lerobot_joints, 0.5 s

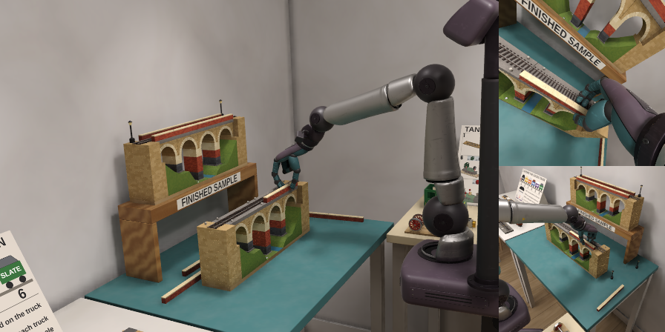R joints -3 5 -15 102 13 35 -16, 539 -52 186, 2 2 -100, 100 -5 2, 23, tips 15 28 124, 24 67 125, 6 66 125, -10 42 57, -22 40 53. Torso joints 530. Camera -161 1477 643, 46 -86 -23, -88 -46 -6
{"j1.pos": -3.2, "j2.pos": 5.2, "j3.pos": -14.6, "j4.pos": 102.3, "j5.pos": 12.8, "j6.pos": 35.4, "j7.pos": -15.7, "grip.pos": 24, "thumb_x.pos": 14.9, "thumb_y.pos": 27.9, "thumb_z.pos": 124.3, "index_x.pos": 23.6, "index_y.pos": 66.7, "index_z.pos": 125.2, "middle_x.pos": 6.4, "middle_y.pos": 65.8, "middle_z.pos": 125.1, "ring_x.pos": -9.8, "ring_y.pos": 42.1, "ring_z.pos": 57.3, "little_x.pos": -21.6, "little_y.pos": 40.1, "little_z.pos": 52.6, "t1.pos": 530.3}

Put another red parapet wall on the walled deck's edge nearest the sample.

{"j1.pos": -3.4, "j2.pos": -1.0, "j3.pos": -15.9, "j4.pos": 103.2, "j5.pos": 1.2, "j6.pos": 39.4, "j7.pos": -0.5, "grip.pos": 26, "thumb_x.pos": 14.9, "thumb_y.pos": 26.6, "thumb_z.pos": 124.2, "index_x.pos": 23.6, "index_y.pos": 66.5, "index_z.pos": 125.1, "middle_x.pos": 6.4, "middle_y.pos": 66.9, "middle_z.pos": 125.2, "ring_x.pos": -9.8, "ring_y.pos": 40.4, "ring_z.pos": 65.4, "little_x.pos": -21.2, "little_y.pos": 38.9, "little_z.pos": 59.2, "t1.pos": 530.3}
